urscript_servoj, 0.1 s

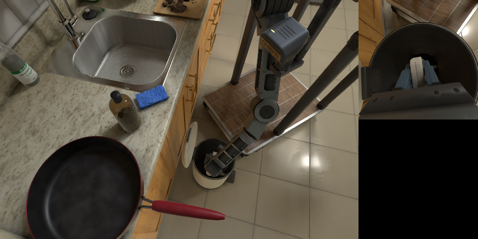R joints -72 42 102 48 106 79 150, 612 223 337, -36 -36 -86, -71 71 0, 32. Torso joints 187. Camera 914 473 1534, -18 -42 -89, -87 49 -5
servoj([-1.2497, 0.7383, 1.7800, 0.8303, 1.8414, 1.3706, 2.6182])
rq_move(167)
set_torso([0.187])

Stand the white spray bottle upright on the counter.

servoj([-1.2344, 0.7358, 1.7694, 0.8074, 1.8386, 1.3664, 2.6294])
rq_move(251)
set_torso([0.210])
